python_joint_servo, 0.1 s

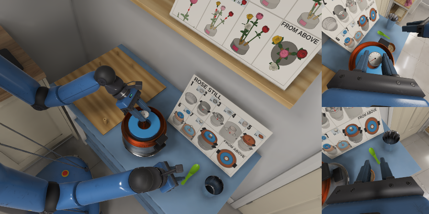R joints 18 9 106 14 -73 162, 612 -340 185, 69 1 -72, 1 -100 0, 30. L joints -25 19 107 15 -84 162, 579 -80 263, 48 -50 -72, -73 -68 0, 38. Torso joints 754. Base. Camera 389 -522 1050, 28 47 -83, 90 -42 6
right.servo_j([0.321, 0.161, 1.847, 0.236, -1.281, 2.831])
right.gripper.move(0.030)
left.servo_j([-0.435, 0.336, 1.860, 0.261, -1.471, 2.832])
left.gripper.move(0.038)
torso.move(0.754)
base.move(0.000, 0.000, 0.000)

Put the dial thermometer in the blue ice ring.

left.servo_j([-0.435, 0.318, 1.838, 0.263, -1.431, 2.821])
left.gripper.move(0.001)
